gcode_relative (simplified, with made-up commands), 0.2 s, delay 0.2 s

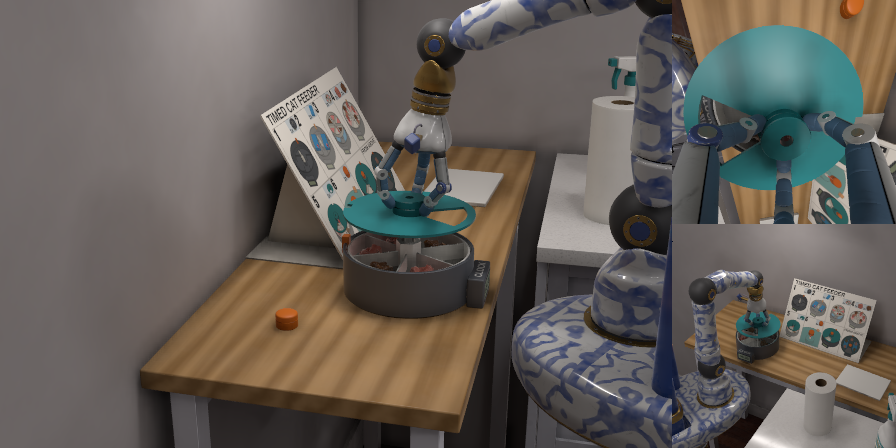R 385 151 153, 12 13 -98, 99 -9 11, 46, tips 0 -30 146, 28 15 146, -27 16 146. Base. Camera -459 1245 641, 63 -69 -36, -74 -67 -2

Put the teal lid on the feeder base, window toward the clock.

G91 G1 X-0.4 Y0.5 Z0.4 A-0.2 B0.1 C0.3 S31.0
